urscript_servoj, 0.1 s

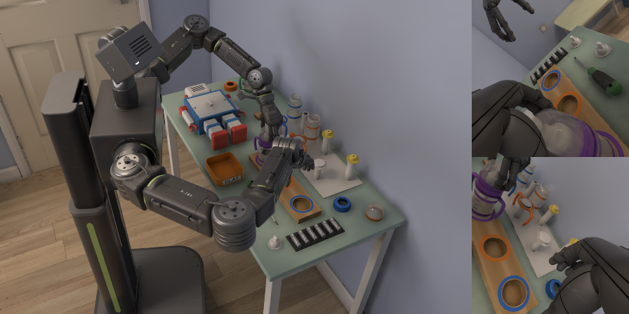R joints 99 46 -97 109 86 -51 16, 519 -86 203, 0 0 -100, 65 76 0, 80, tips 13 -7 104, 18 85 105, 3 85 105, -11 86 102, -24 84 88. L joints 110 58 -122 109 116 -39 -35, 481 174 150, 1 0 -100, -34 94 0, 50, tips 13 -3 104, 20 -66 105, 5 -67 105, -9 -35 47, -18 -35 42. Torso joints 651. Base. Camera 241 -1026 1147, 8 74 -67, 99 -10 0
servoj([1.7221, 0.8040, -1.7012, 1.8959, 1.4935, -0.8861, 0.2777]) # right
rq_move(1) # right
set_thumb([0.013, -0.007, 0.104]) # right
set_index([0.018, 0.085, 0.105]) # right
set_middle([0.003, 0.085, 0.105]) # right
set_ring([-0.011, 0.086, 0.102]) # right
set_little([-0.024, 0.084, 0.088]) # right
servoj([1.9281, 1.0076, -2.1356, 1.9090, 2.0309, -0.6835, -0.6072]) # left
rq_move(95) # left
set_thumb([0.013, -0.003, 0.104]) # left
set_index([0.020, -0.066, 0.105]) # left
set_middle([0.005, -0.067, 0.105]) # left
set_ring([-0.009, -0.035, 0.047]) # left
set_little([-0.018, -0.035, 0.042]) # left
set_torso([0.651])
set_base([0.000, 0.000, 0.0000])

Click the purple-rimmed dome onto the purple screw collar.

servoj([1.7207, 0.7987, -1.7008, 1.8864, 1.4983, -0.8867, 0.2720]) # right
set_index([0.018, 0.085, 0.106]) # right
set_little([-0.023, 0.085, 0.088]) # right
servoj([1.8934, 1.0005, -2.1411, 1.8960, 2.0232, -0.6612, -0.6231]) # left
rq_move(142) # left
set_thumb([0.014, -0.021, 0.104]) # left
set_index([0.020, -0.058, 0.105]) # left
set_middle([0.005, -0.059, 0.103]) # left
set_base([0.000, 0.000, 0.0002])
